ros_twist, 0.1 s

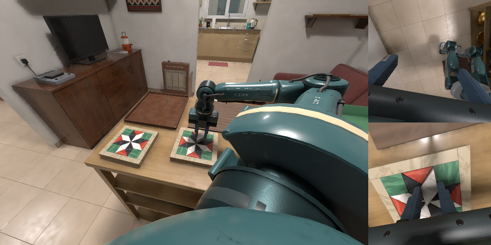R 294 -433 49, 0 1 -100, -89 -46 -1, 28. L 262 402 379, 0 0 -100, 0 -100 0, 110. Base. Head -50 40. Camera 84 -65 469, 49 -59 -64, -77 -64 0

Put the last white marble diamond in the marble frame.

right_twist: {linear: {x: -0.001, y: 0.001, z: -0.017}, angular: {x: 0.00, y: 0.00, z: 0.00}}
right_gripper: {position: 0.020}
left_twist: {linear: {x: 0.000, y: 0.000, z: 0.000}, angular: {x: 0.00, y: 0.00, z: 0.00}}
left_gripper: {position: 0.110}
cmd_vel: {linear: {x: 0.000, y: 0.000}, angular: {z: 0.00}}
head: {pan: 0.00, tilt: 0.00}
